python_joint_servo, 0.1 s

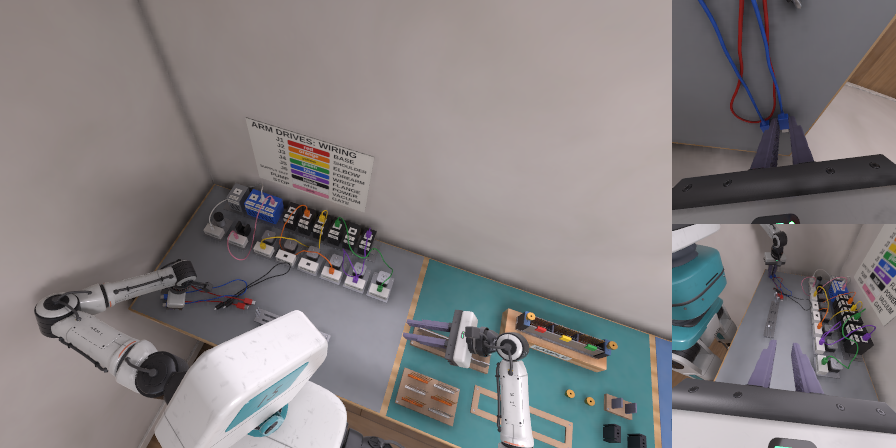R joints 27 74 -13 104 -49 86 -66, 388 -256 257, 0 82 -57, 100 0 1, 27. L joints 92 88 -121 121 63 -90 156, 255 508 22, -21 40 -89, -89 -46 0, 17. Torso joints 387. Base. Camera 54 -135 1274, 48 16 -86, 35 -93 3
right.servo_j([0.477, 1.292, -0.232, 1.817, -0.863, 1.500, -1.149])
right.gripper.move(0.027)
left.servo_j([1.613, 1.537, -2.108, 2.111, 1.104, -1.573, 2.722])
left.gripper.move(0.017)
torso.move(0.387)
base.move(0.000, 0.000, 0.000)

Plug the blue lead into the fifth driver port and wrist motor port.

right.servo_j([0.475, 1.294, -0.231, 1.818, -0.862, 1.499, -1.150])
left.servo_j([1.630, 1.556, -2.085, 2.129, 1.117, -1.608, 2.706])
left.gripper.move(0.000)
